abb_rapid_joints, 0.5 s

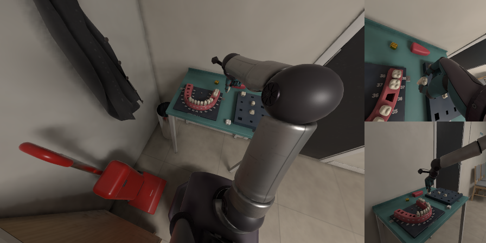R joints -15 28 3 84 -38 46 67, 635 109 924, 0 0 -100, 89 -46 0, 9, tips 15 29 124, 16 62 125, 7 45 63, -10 41 57, -22 41 52. Torso joints 543. Base. Camera 9 178 1416, 52 19 -83, 34 -94 0
MoveAbsJ [-15.1,28.3,3.3,84.2,-38.4,46.3,67.2], vmax, fine, tool0;
g_MoveTo 9.4;
Set_thumb [15.2,28.9,123.8];
Set_index [15.7,62.1,125.2];
Set_middle [6.8,44.5,63.4];
Set_ring [-10.1,40.9,57.4];
Set_little [-21.5,41.3,51.8];
Set_torso [542.6];
Set_base [0.0,0.0,0.0];

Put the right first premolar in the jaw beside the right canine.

MoveAbsJ [-36.9,36.1,1.4,71.6,-39.8,72.1,95.8], vmax, fine, tool0;
g_MoveTo 0.0;
Set_thumb [16.2,43.5,119.9];
Set_index [17.2,47.5,120.5];
Set_middle [6.8,44.7,63.2];
Set_ring [-10.0,43.6,55.6];
Set_little [-21.2,41.4,51.7];
Set_base [0.0,-0.2,0.0];
